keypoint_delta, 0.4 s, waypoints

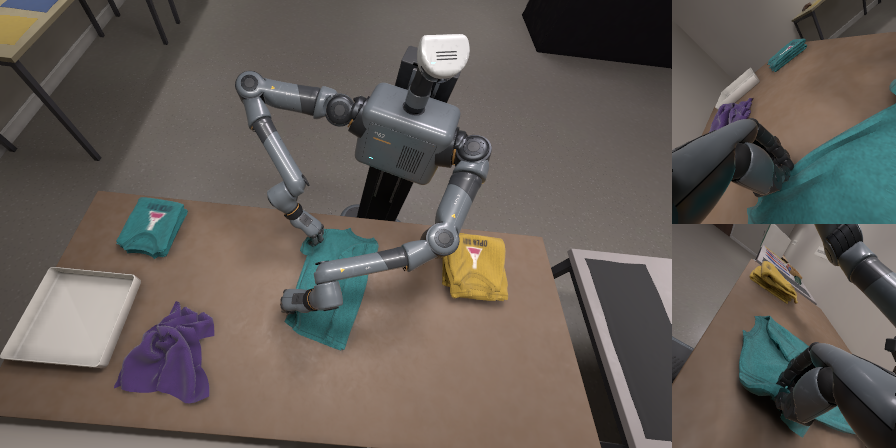R -7 1033 531, 5 100 -3, 86 -6 -51, 0, tips 17 43 121, 25 59 125, 6 57 124, -13 53 121. L -57 1052 287, 0 100 2, 99 0 -11, 0, tips 16 -48 120, 24 -54 123, 6 -55 124, -13 -51 121. Base. Camera 1085, 6 87 49, 100 -7 0

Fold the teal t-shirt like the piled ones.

R535474486484500509484503509t502519491i499483493m500493497r500499500 L521486493483502502483499502t504484492i499514494m500508496r500500500 B500500500
